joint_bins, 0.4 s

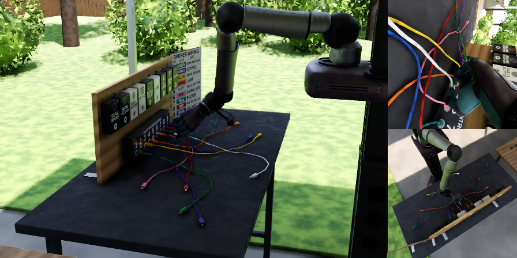R joints -11 83 -32 92 -45 -72 -35, 616 -13 58, 76 -9 -64, 6 100 -7, 2, tips 18 34 106, 18 57 108, 7 45 62, -10 43 56, -22 42 51. Torso joints 902. Base. Camera 82 1642 645, 26 -92 -31, -96 -27 0

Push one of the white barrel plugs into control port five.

134 141 126 85 113 140 149 0 128 130 126 128 126 126 128 128 128 128 128 128 128 128 128 128 128 128 128
